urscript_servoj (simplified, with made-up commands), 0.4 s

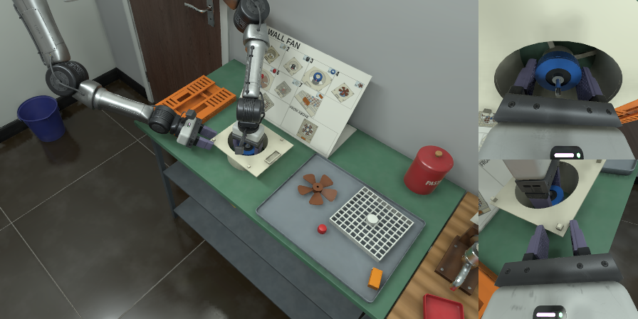R joints 30 1 -64 62 -141 9 -12, 525 158 74, 53 76 -38, 82 -57 0, 38. L joints 56 30 -86 58 71 -63 159, 581 271 42, 0 0 -100, -79 -62 1, 68. Torso joints 557. Base. Camera 1303 -81 958, -58 26 -77, 40 92 0
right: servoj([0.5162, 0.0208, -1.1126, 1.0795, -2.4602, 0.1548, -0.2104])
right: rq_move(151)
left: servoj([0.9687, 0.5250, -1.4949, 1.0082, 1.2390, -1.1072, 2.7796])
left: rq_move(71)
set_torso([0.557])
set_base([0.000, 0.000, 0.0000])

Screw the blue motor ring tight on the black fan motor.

right: servoj([0.5154, 0.0207, -1.1111, 1.0813, -2.4617, 0.1566, -0.2103])
left: servoj([0.9938, 0.5243, -1.5528, 1.0062, 1.2746, -1.0851, 2.1485])
left: rq_move(92)
